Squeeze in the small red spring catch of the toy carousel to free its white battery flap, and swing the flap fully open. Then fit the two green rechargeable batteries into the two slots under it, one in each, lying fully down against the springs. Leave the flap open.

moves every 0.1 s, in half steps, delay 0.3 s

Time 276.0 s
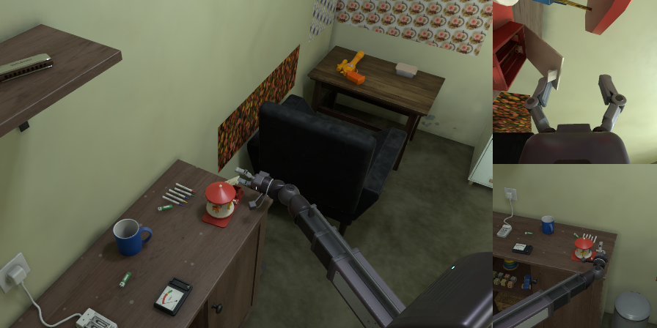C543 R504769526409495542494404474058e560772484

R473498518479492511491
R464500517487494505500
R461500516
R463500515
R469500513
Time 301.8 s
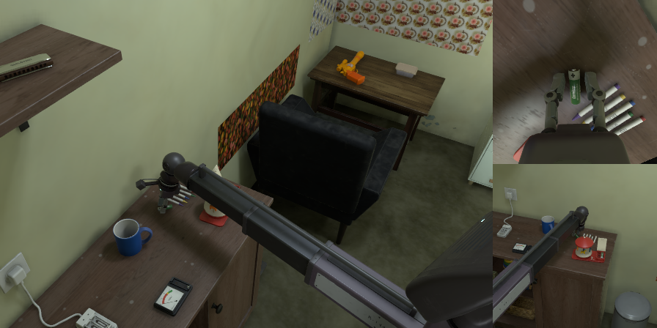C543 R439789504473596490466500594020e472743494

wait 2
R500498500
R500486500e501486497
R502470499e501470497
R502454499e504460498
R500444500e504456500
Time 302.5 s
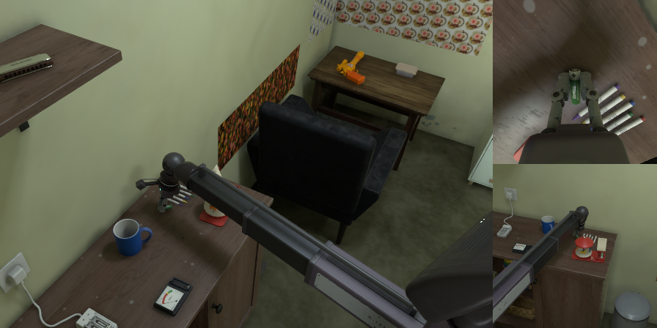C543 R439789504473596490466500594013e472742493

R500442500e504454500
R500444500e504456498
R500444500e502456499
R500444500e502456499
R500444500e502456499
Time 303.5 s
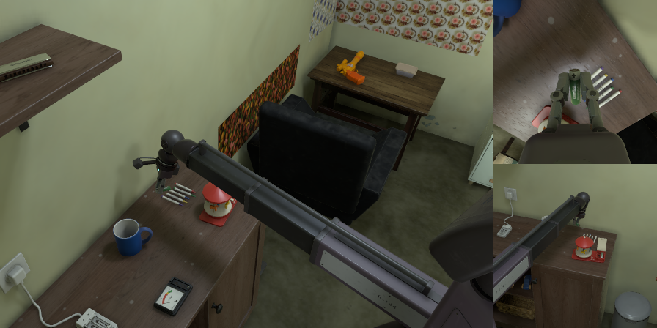C543 R439765504472595490466500594013e472719494

hold
hold
hold
R521496509500508506500
R547494519501518513500
R577488533501530519500
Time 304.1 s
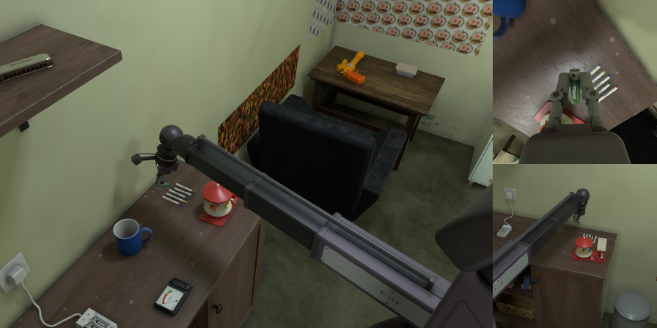C543 R439761504473596490466500594013e472715493

R596484542501538523500
R606482545503542527500
R607478544503544527500
R607478542502542525500
R605476543502542525500
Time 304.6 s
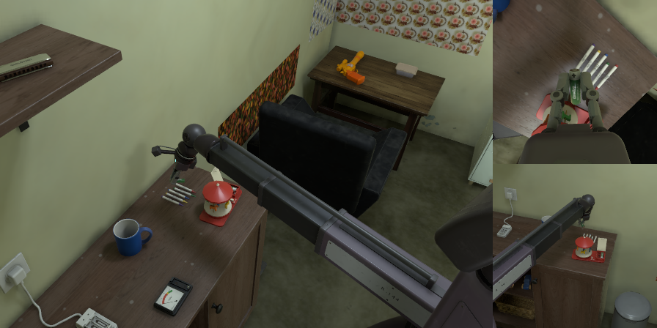C543 R454759510459591497486497599013e492715495

R601476538502540525500
R590478534500534522500
R567482526501526517500
R545488518500518511500
R521494509500510504500
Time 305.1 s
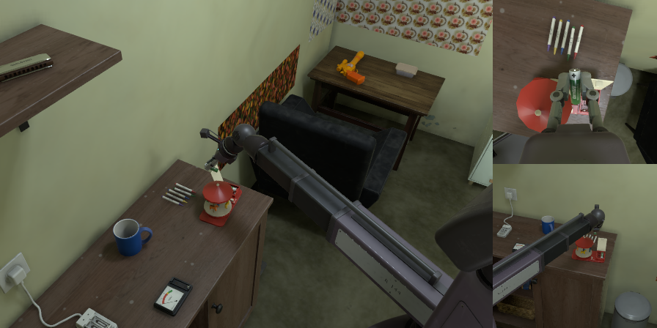C543 R482753522441579518526497596013e526715494

hold
hold
hold
hold
R500506500e500508500
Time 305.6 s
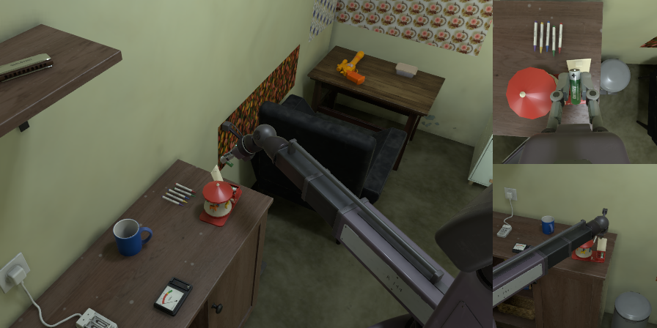C543 R493750526437573527540500592013e538715493

R500520500e502520499
R500536500e500534500
R500548500e498542501
R500558500e496546502
R500556500e496544502
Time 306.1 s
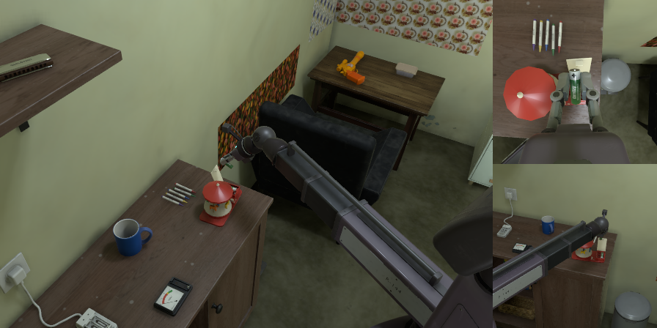C543 R493753526438573527540500592013e537716493

R500554500e498544501
R502552499e500544500
R500552500e500544500
R500552500e500544500
R500552500e500544500
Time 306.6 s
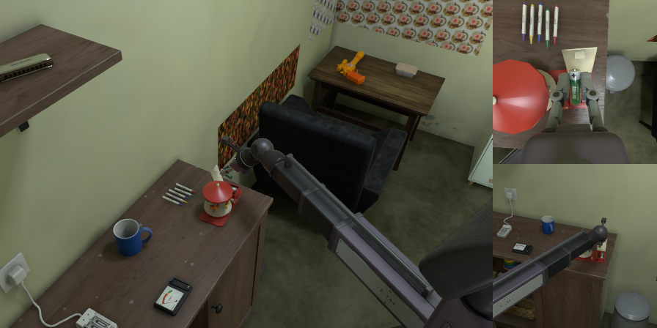C543 R493766526439575527540500592013e537729493

R500550500e502544499
R500544500e504544498
R500530500e506536498
Re504516498
hold
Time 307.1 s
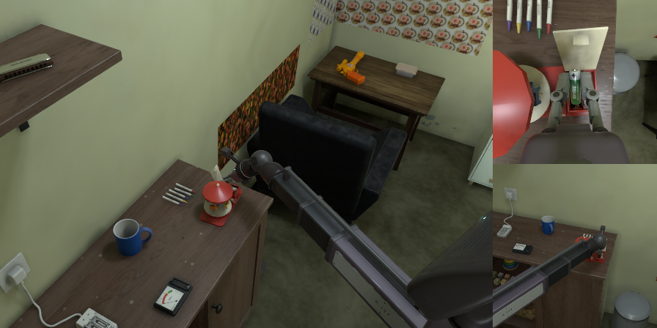C543 R493779526439574527540500592013e537741493

R500498500
hold
hold
R502506499498496496500
R502510499497494493500
R502512499496496491500
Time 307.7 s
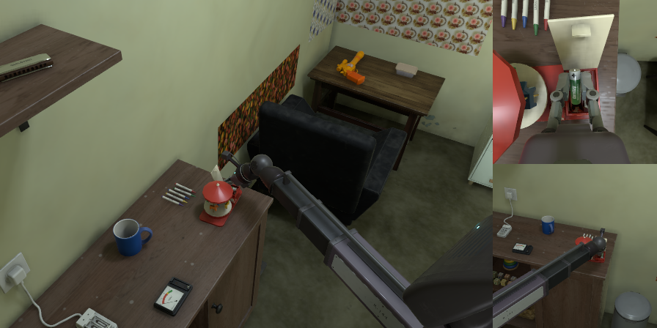C543 R493781526438573527540500592013e537746493

R504512498496500491500
R504508498497500493500
R504504498498500496510
R502502499500500500508
hold
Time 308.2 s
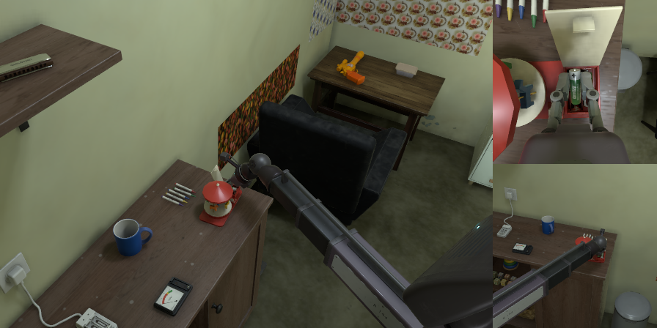C543 R493784526442578524538500593013e536746494

hold
hold
R500494500502500504500
R500490500504500509500
R500488500505500511500
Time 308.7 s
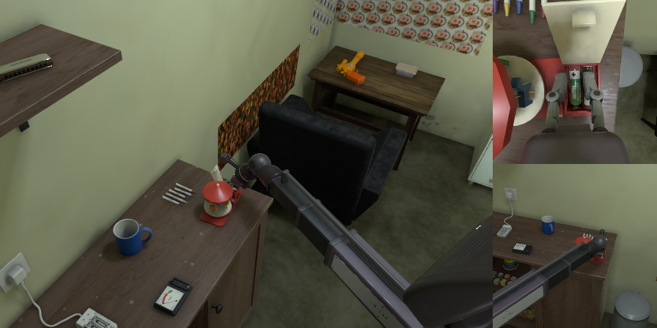C543 R494784526443579523538500593021e536746494

R496488502504500509478
R491490504502500506500
R485496506
R483500507
R486502508
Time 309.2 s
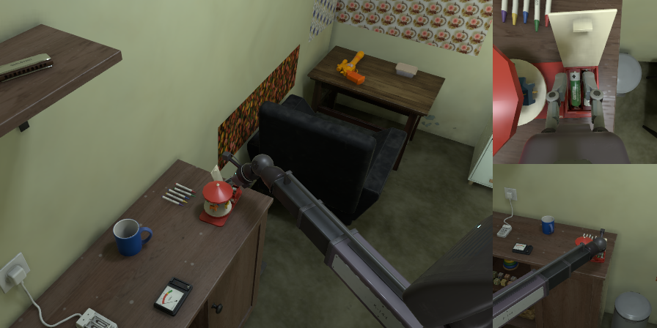C543 R493782526437574525538500593020e538746493

R493506505498500496500
R498510501497500493500
R500510500496500491500
R502510499496500491500
R502510499496500491500
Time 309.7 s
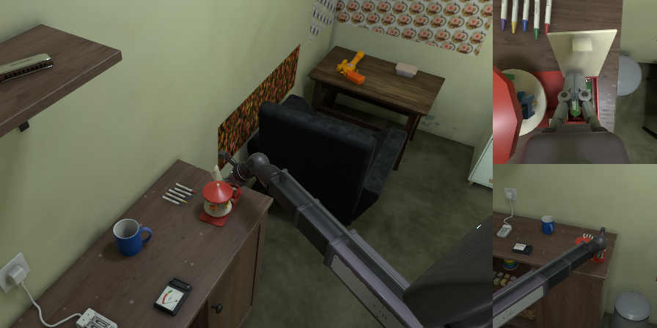C543 R490782527438575525538500593000e535746495

R500512500496500491500
R499508503497500493500
R499508503498500494500
R501504502499500498500
R504500500502500504500
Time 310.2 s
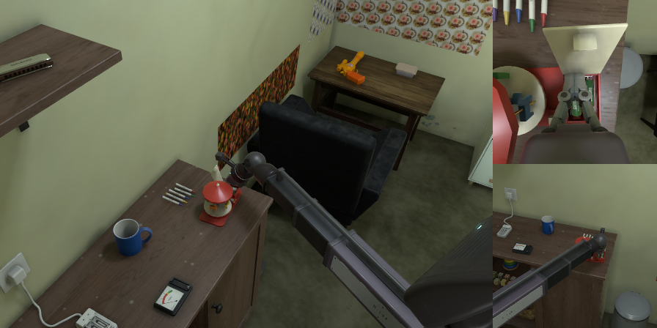C543 R491785527444580523538500593000e532746496

R508498499
R509500496499500498500
R506504498498500494500
R502508499497500493500
hold
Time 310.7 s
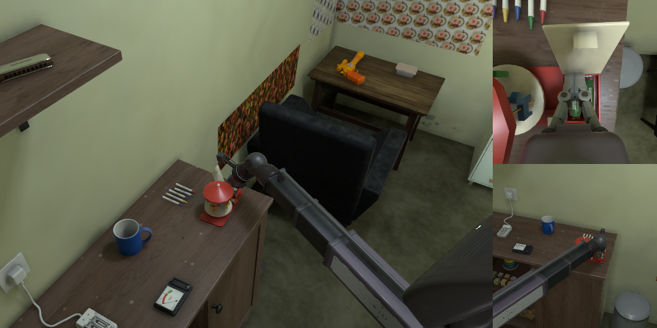C543 R492785527444579523538500593000e533746496

R502508499498500496500
hold
hold
hold
R500498500e498492501
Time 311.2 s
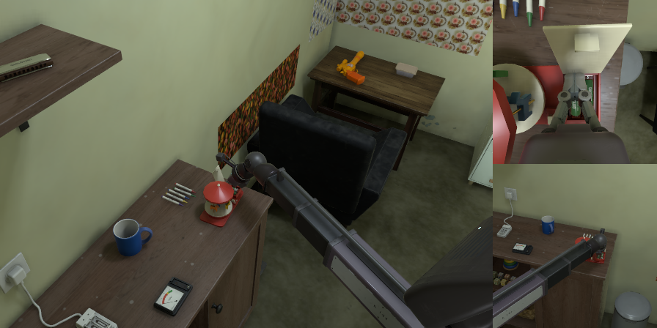C543 R492785526446581522538500592000e533746496

R501482502e498478501
R501462502e500462500
R502446499e504454498
R500438500e507454495
R500444500e504454498
R500446500e502456499
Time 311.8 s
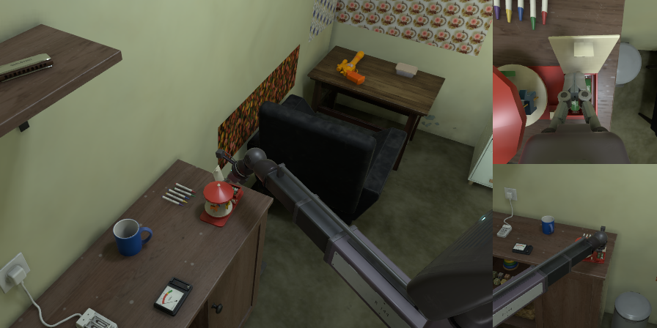C543 R492780527447582522538500593000e533741496

R500448500e500456500
R500456500e496456502
R500472500e496468502
hold
hold
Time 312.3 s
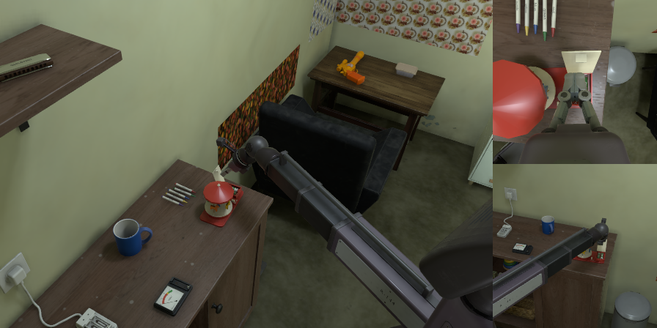C543 R492767527446581522538500593000e533728496

hold
hold
R516502496499500498520
R535504490498500496540
R556504483498502494540
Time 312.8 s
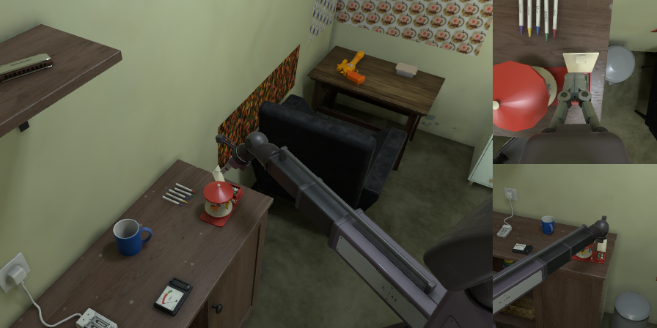C543 R492765527447582522538500593000e533725496

R569506480497502493540
R571506479497502493540
R566506481497502493536
R548504486498502494500
R531504491
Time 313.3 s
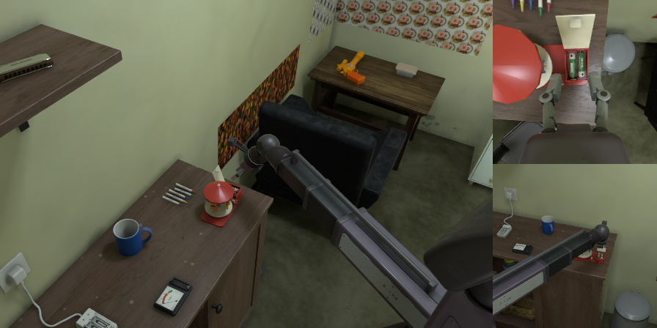C543 R505766523451585521539500592041e541725493

R516502496
hold
hold
hold
hold
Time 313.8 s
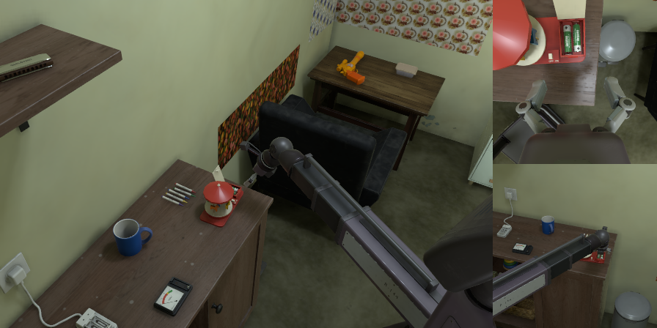C543 R515767520454586520540500592070e550725489

hold
hold
hold
hold
hold
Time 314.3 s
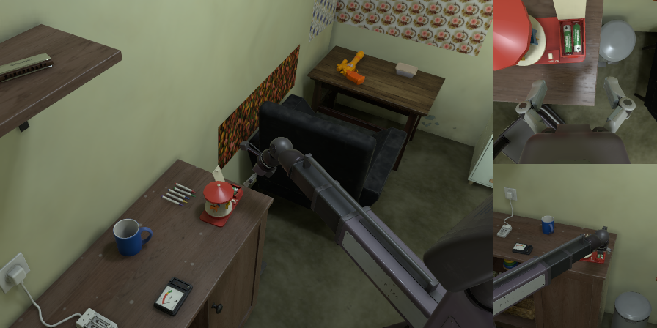C543 R515767520454586520540500592070e550725489

hold
hold
hold
hold
hold
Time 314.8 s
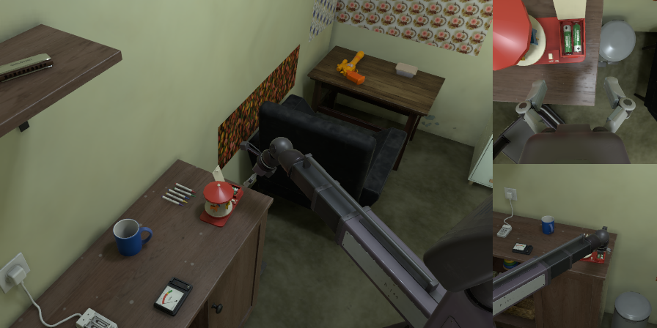C543 R515767520454586520540500592070e550725489

done
